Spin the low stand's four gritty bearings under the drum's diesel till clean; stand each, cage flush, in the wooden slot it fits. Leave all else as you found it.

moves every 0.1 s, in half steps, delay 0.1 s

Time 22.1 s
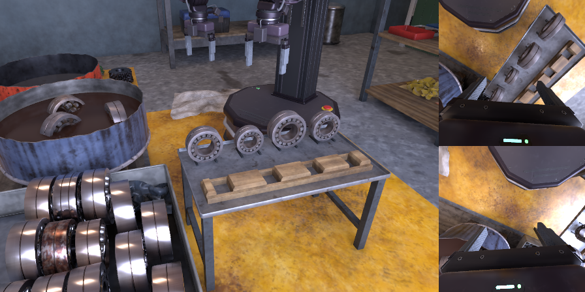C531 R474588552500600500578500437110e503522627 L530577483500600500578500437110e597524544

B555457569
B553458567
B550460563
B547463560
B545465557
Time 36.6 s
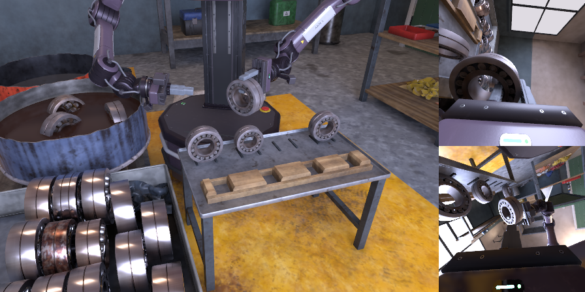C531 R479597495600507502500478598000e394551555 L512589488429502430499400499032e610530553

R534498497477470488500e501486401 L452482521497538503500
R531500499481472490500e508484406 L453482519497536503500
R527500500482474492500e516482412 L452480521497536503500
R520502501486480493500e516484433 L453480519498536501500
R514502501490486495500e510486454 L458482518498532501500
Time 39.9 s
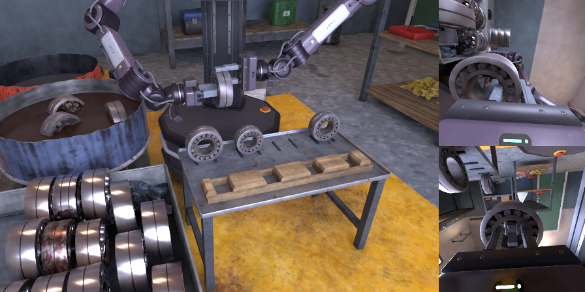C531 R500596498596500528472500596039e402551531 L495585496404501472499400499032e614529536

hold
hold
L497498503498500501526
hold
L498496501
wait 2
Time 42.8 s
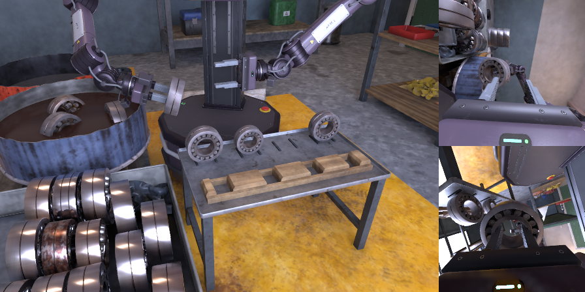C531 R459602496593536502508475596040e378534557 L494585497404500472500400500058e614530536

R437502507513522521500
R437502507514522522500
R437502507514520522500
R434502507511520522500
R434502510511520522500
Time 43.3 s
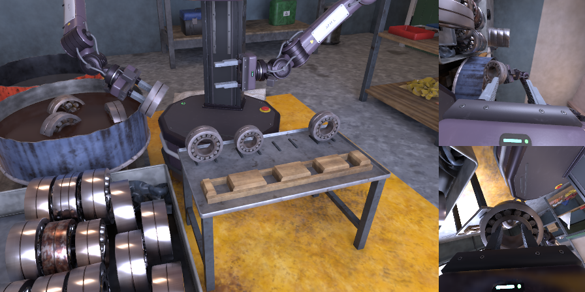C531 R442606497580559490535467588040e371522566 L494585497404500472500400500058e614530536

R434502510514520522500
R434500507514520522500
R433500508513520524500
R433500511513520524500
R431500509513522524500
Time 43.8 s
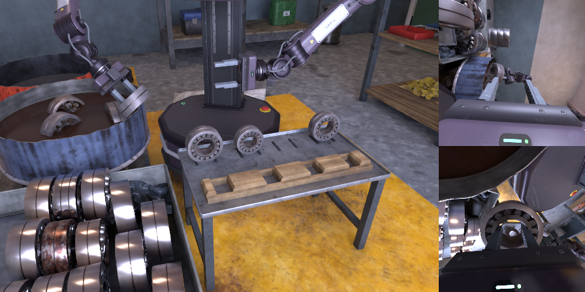C531 R424609500561578485559468574040e367510570 L494585496404500472500400500058e614530536

R433498508513522524500
R433500511514520525500
R431498509514520525500
R428496509513520524500
R430496511513520524500
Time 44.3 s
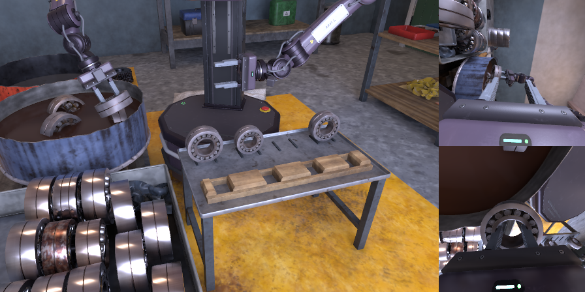C531 R407611502539591487578475558040e366504570 L494585497404500472500400500058e614530536

R432496514514520525500
R431494512512520526500
R431494512512520526500
R437494510513520524500
R448492511511516519500
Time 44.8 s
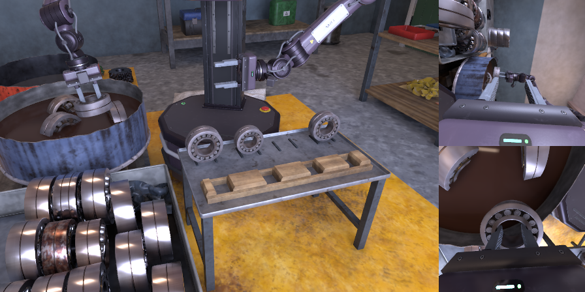C531 R388614506513599494592490539040e366503570 L494585497404500472500400500058e614530536

R460490509507512515500
R476488505504508510500
R489488502
R496488501501500502500
hold
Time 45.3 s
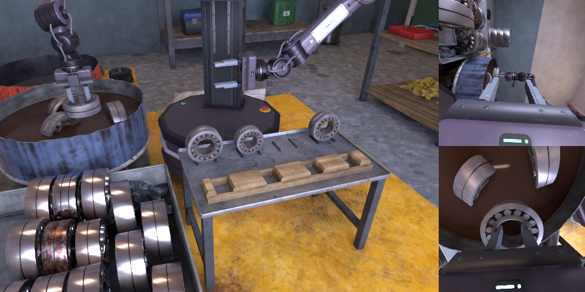C531 R379615507501600500596499528040e366506569 L494585497404500472500400500058e614530536

hold
hold
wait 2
L504504502
L506504500
hold
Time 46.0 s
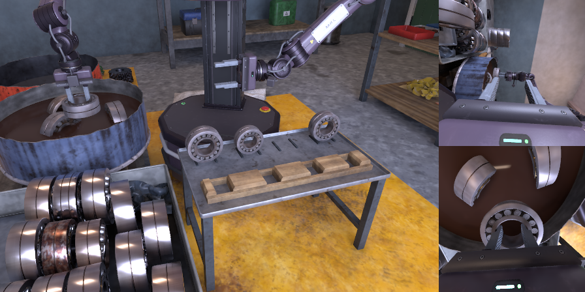C531 R379615507501600500596499529040e366506569 L495585497404500472500400500058e614530536

hold
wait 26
R501508502
R501534502
R503562503 L501502502
R501578502
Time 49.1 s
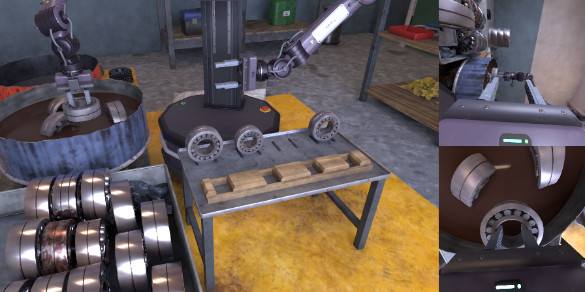C531 R379622508501600500596499529040e368514568 L495585496404500472500400500058e614530536

R500588503e519556486
R498592501
R500592500
R501588502
R500574503
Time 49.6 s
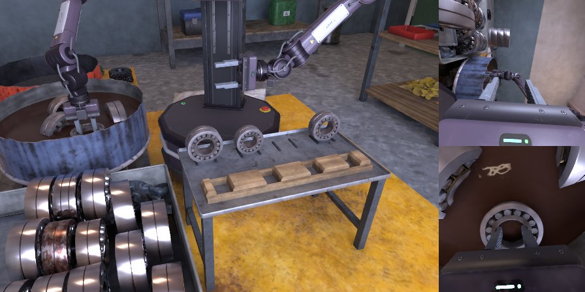C531 R378647508500600500596500529040e375529564 L495585497404500472500400500058e614530536

R498558501
R500534500
R501518502
R500510500
R499508498
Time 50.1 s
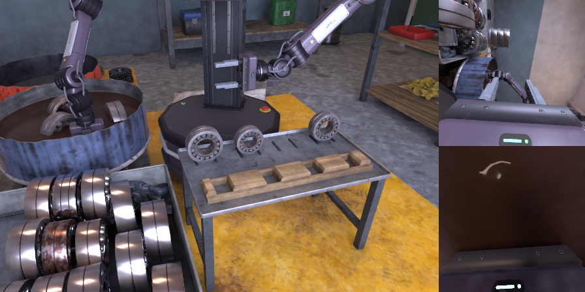C531 R378665508500600500596500529040e383541559 L495585497404500472500400500058e614530536

R501508502
R501508502
R501516502
R501522502
R501524502
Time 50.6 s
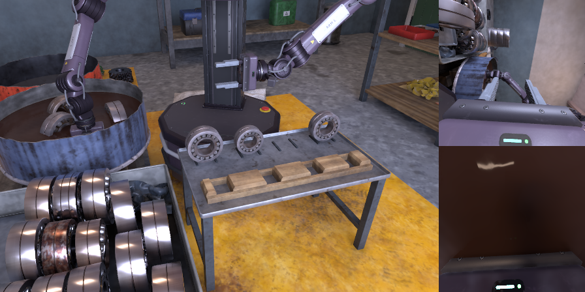C531 R378667508501600500596499529040e384542557 L495585497404500472500400500058e614530536

hold
hold
hold
hold
hold
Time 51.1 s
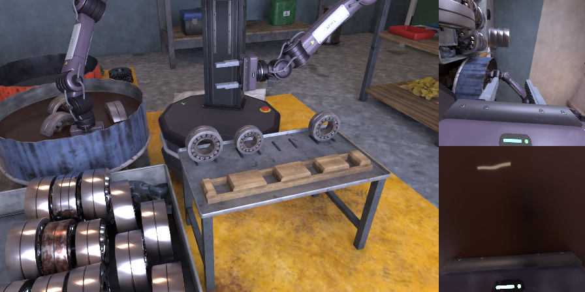C531 R378667508501600500596499529040e384542557 L495585497404500472500400500058e614530536

hold
hold
hold
hold
hold
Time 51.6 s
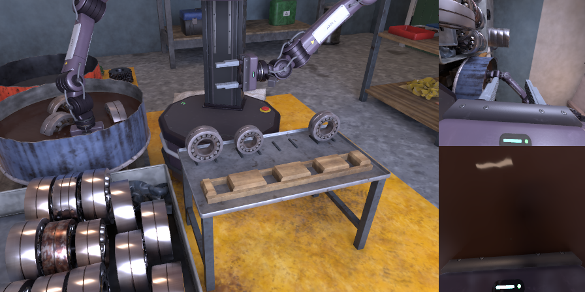C531 R378667508501600500596499529040e384542557 L495585497404500472500400500058e614530536

hold
hold
hold
hold
hold
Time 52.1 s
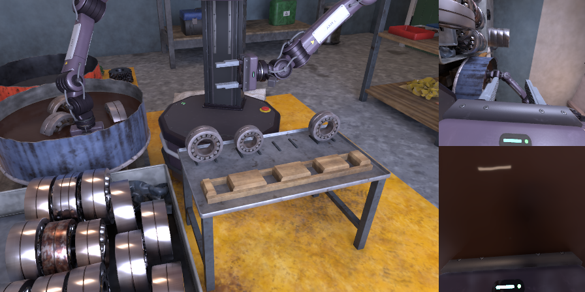C531 R378667508501600500596499529040e384542557 L495585497404500472500400500058e614530536

hold
hold
hold
hold
hold
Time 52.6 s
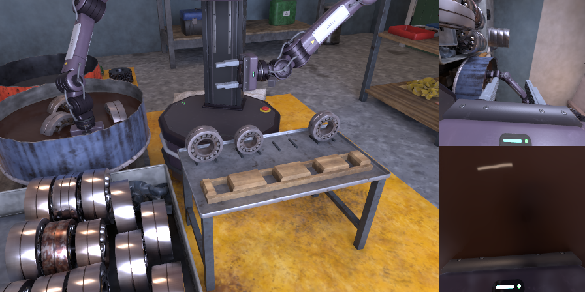C531 R378667508501600500596499529040e384542557 L495585497404500472500400500058e614530536

hold
R501526502500546500500
R501526502500592500500
R503524503501610502500
R504524505501610502500
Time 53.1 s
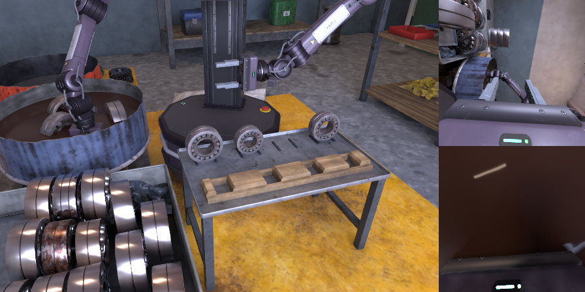C531 R378667507501600500600499497040e386544559 L495585497404500472500400500058e614530536

R504524505501610502500
R502524506501610502500e532526512
R502524506501612502500e533524511
R502524506501612502500e536526511
R502524506501610502500
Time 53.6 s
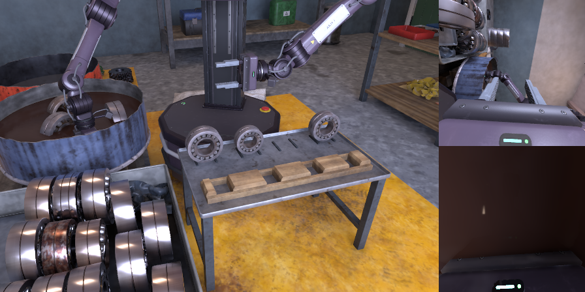C531 R378667507500600500549499413040e393550564 L495585497404500472500400500058e614530536

R502524506501596502500
R502524506500520500500
R502524506500436500500
R504524505500398500500
R504524505500390500500
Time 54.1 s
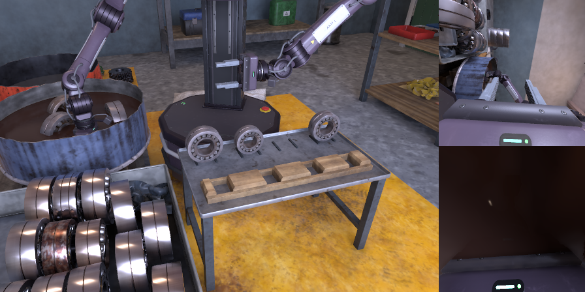C531 R378667507500600499525499403041e394551565 L495585497404500472500400500058e614530536

R504524505500388500500
R504524505500386500500
R504524505500388500500
R504524505500388500500
R504524505500388500500
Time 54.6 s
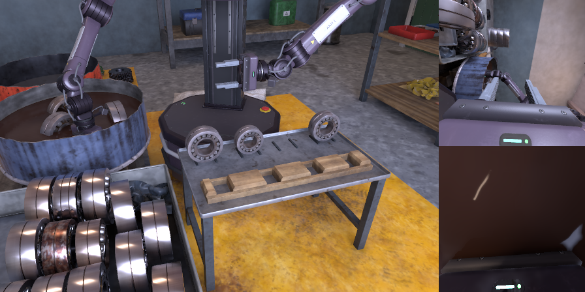C531 R378667507500600500596500472041e387545560 L495585497404500472500400500058e614530536

R504524505500386500500
R505524506500386500500e485484471
R505524506500388500500
R505524506500388500500
R505524506500388500500
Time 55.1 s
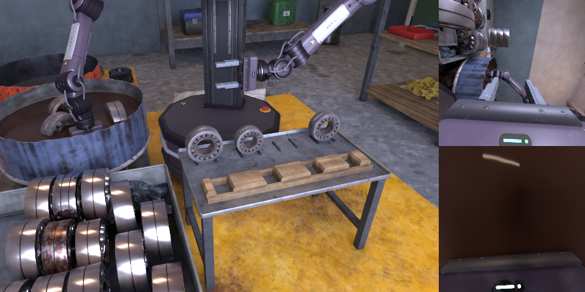C531 R378667507500600500572500569041e382539553 L495585497404500472500400500058e614530536

R505524506500386500500
R505524506500386500500
R505524506500388500500
R505524506500388500500
R505524506500386500500
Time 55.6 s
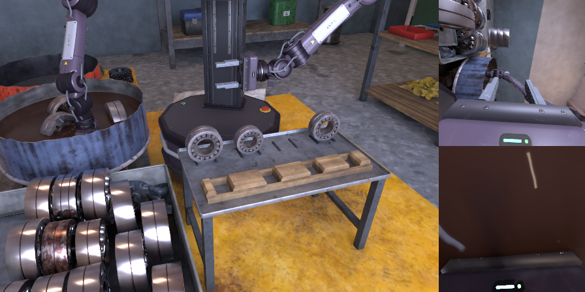C531 R378667507500600500477500597041e380535548 L495585497404500472500400500058e614530536

R505524506500386500500
R505524506500388500500
R505524506500388500500
R505524506500386500500
R505524506500394500500
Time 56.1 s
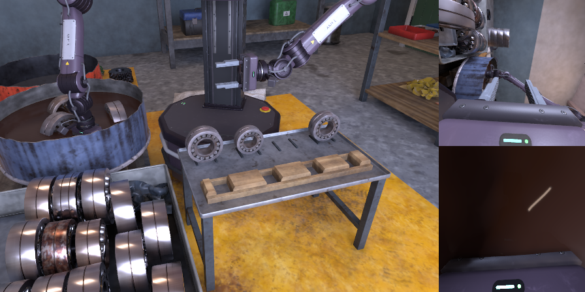C531 R378667507500600500408500539041e378533543 L495585497404500472500400500058e614530536

R504524507500434500500
R504524507500476500500
hold
R504524507500496500500
hold
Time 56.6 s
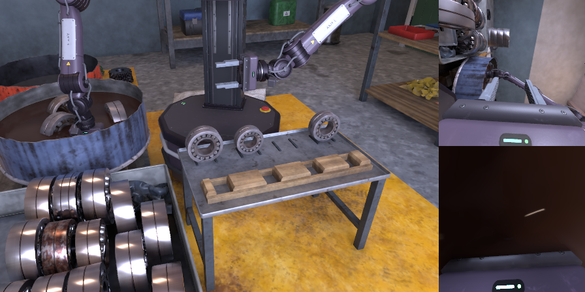C531 R378667507500600500400500490041e378531540 L495585497404500472500400500058e614530536

hold
R504524507500544500500
R504524507500590500500
R504524507500608500500
R504524507500610500500e510520515
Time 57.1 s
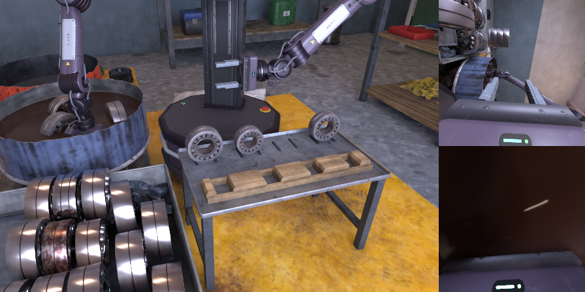C531 R378667507500600500405500532041e379533544 L495585497404500472500400500058e614530536

R505524506500610500500
R505524506500612500500
R505524506500612500500
R505524506500612500500
R505524506500612500500
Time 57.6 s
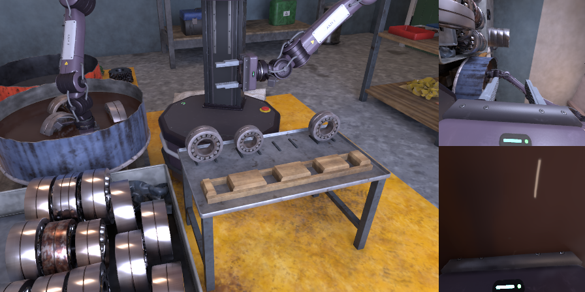C531 R378667507500600500480500598041e380536549 L495585497404500472500400500058e614530536

R505524506500612500500
R505524506500612500500
R505524506500612500500
R505524506500612500500
R505524506500612500500
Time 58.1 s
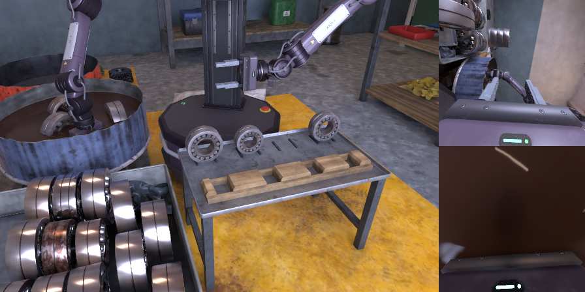C531 R378667507500600500574500567041e383541555 L495585497404500472500400500058e614530536

R505524506500612500500e520524514
R505524506500612500500
R504524505500612500500
R504524505500612500500
R504524505500614500500
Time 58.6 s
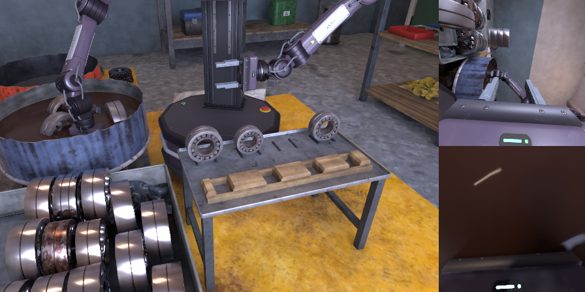C531 R378667507500600500598500480040e387545559 L495585497404500472500400500058e614530536

R504524505500614500500
R504524505500612500500
R504524505500612500500
R502524506501614502500e538526510
R502524506501598502500
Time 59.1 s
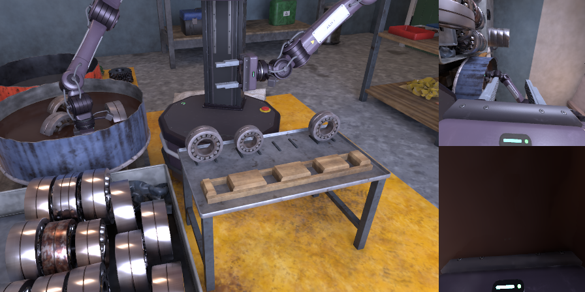C531 R378667507500600500522500402040e396552565 L495585497404500472500400500058e614530536

R502524506500520500500
R502524506500438500500
R502524506500398500500
R502524506500390500500
R504524505500388500500
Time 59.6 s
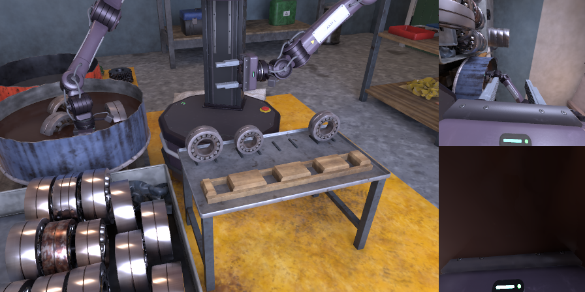C531 R378667507500600500535500406041e394551564 L495585497404500472500400500058e614530536

R504524505500388500500
R504524505500388500500
R505524506500388500500
R505524506500388500500
R505524506500386500500
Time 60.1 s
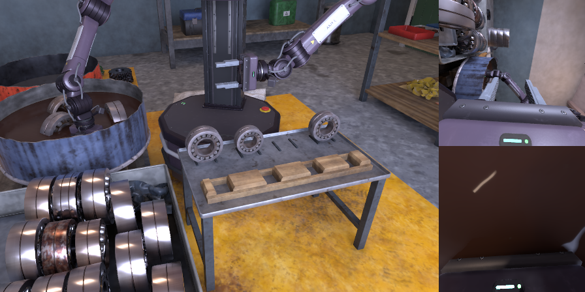C531 R377667507500600500598500482041e387545559 L495585497404500472500400500058e614530536

R507524505500386500500
R508524506500388500500e489486472
R508524506500388500500e489486472
R508524506500386500500
R508524506500386500500
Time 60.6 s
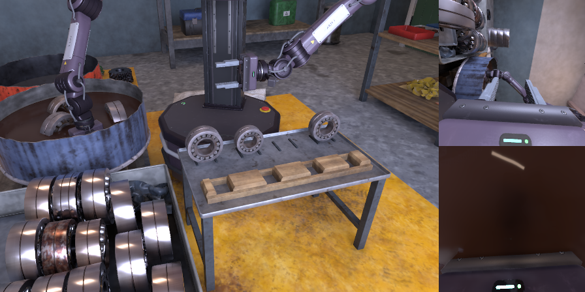C531 R377667507500600500565500576041e382539553 L495585497404500472500400500058e614530536

R508524506500388500500
R507524508500388500500
R508524509500386500500
R508524509500386500500
R508524509500386500500
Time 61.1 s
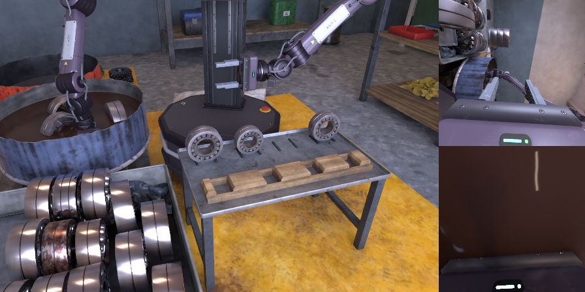C531 R377667507500600500457500590041e379535546 L495585497404500472500400500058e614530536

R508524509500388500500
R506524510500388500500
R506524510500386500500
R505524509500394500500
R505524509500434500500
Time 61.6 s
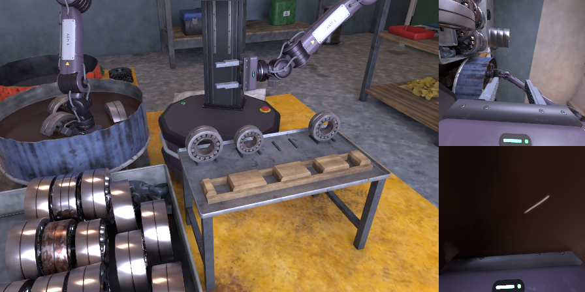C531 R378667507500600500402500518041e378532542 L495585497404500472500400500058e614530536

R505524509500474500500
hold
hold
hold
R504524510500544500500
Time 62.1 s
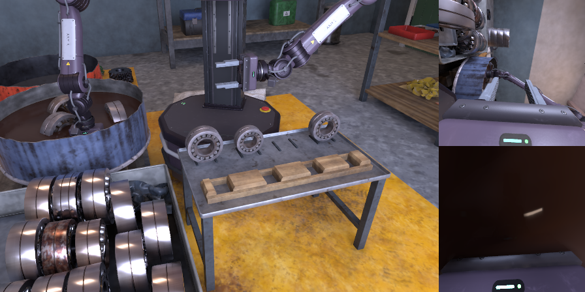C531 R378667507500600500401500490041e378531540 L495585497404500472500400500058e614530536

R504524510500590500500
R504524510500608500500
R505524512500610500500e510520518
R506524510500612500500e512520516
R506524510500612500500e511522519
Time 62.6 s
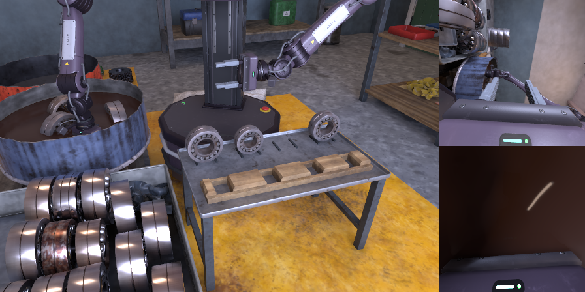C531 R377667507500600500426500568041e379534545 L495585497404500472500400500058e614530536

R506524510500612500500
R506524510500612500500
R508524509500612500500
R508524509500612500500
R508524509500612500500
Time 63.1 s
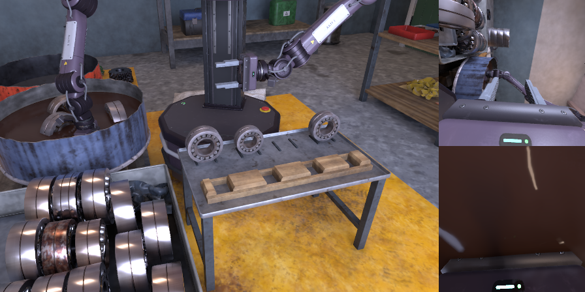C531 R377667507500600500522500598041e381538551 L495585497404500472500400500058e614530536

R508524509500610500500
R507524508500612500500
R507524508500612500500
R507524508500612500500
R507524508500612500500
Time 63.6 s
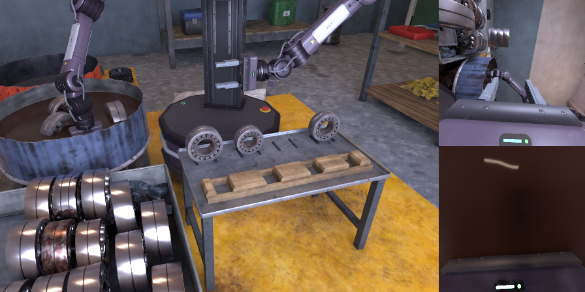C531 R377667507500600500591500540041e384542556 L495585497404500472500400500058e614530536

R505524506500612500500e524524516
R505524506500612500500e526524515
R505524506500612500500e529526518
R505524506500612500500e531528518
R504524505500612500500e534528515
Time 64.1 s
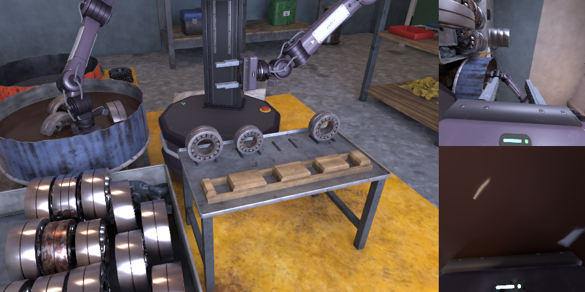C531 R378667507500600500575500434041e391548562 L495585497404500472500400500058e614530536

R502524506500614500500
R502524506500614500500
R504524507500598500500
R504524507500520500500
R504524507500438500500
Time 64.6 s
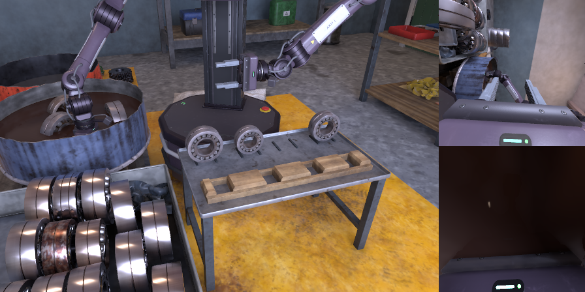C531 R378667507500600500493500400041e398553566 L495585497404500472500400500058e614530536

R504524507500398500500
R504524507500388500500
R502524506500388500500
R504524507500388500500
R505524506500388500500e475480474
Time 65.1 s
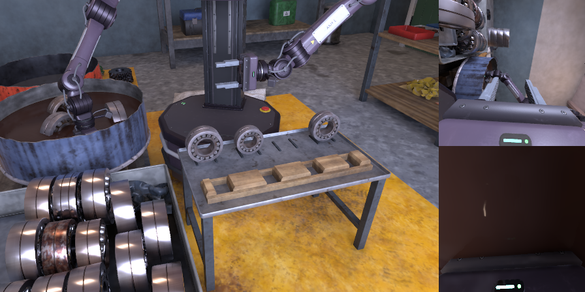C531 R378667507500600500577500436041e389547561 L495585497404500472500400500058e614530536

R505524506500388500500
R505524506500386500500
R507524505500386500500
R508524506500388500500
R508524506500388500500
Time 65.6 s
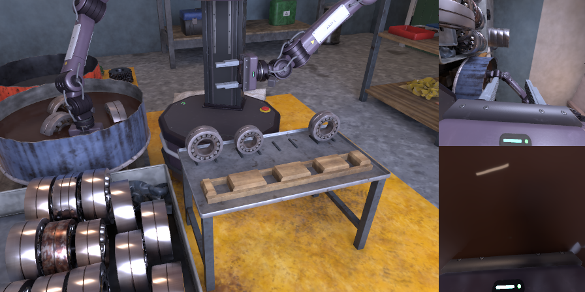C531 R377667507500600500594500534041e383541555 L495585497404500472500400500058e614530536

R508524506500386500500
R509524508500386500500
R509524508500386500500
R509524508500388500500
R509524508500388500500
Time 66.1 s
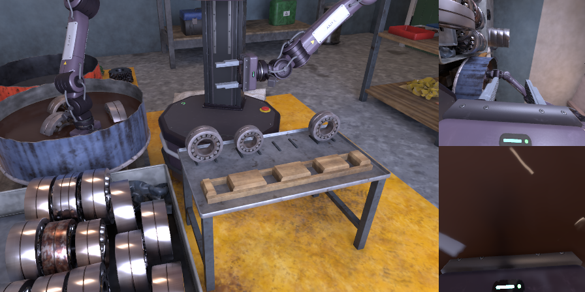C531 R377667507500600500528500596041e381538551 L495585497404500472500400500058e614530536

R509524511500386500500
R509524511500386500500
R509524511500388500500
R508524512500386500500e502492472
R508524512500386500500
